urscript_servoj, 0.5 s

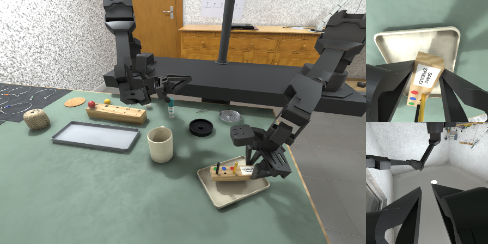R joints 26 49 85 102 100 -143, 408 -79 239, -40 88 27, -91 -37 -17, 17. L joints 29 58 54 13 59 -50, 569 149 44, 7 -25 -97, 96 29 -1, 35. Camera 913 41 443, -78 -21 -59, -26 97 0
servoj([0.4589, 0.8503, 1.4891, 1.7830, 1.7372, -2.5042]) # right
rq_move(190) # right
servoj([0.4996, 1.0042, 0.9419, 0.2214, 1.0240, -0.8771]) # left
rq_move(118) # left

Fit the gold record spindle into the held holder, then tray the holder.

servoj([0.5050, 1.0432, 0.9391, 0.2237, 0.9815, -0.8909]) # left
rq_move(137) # left
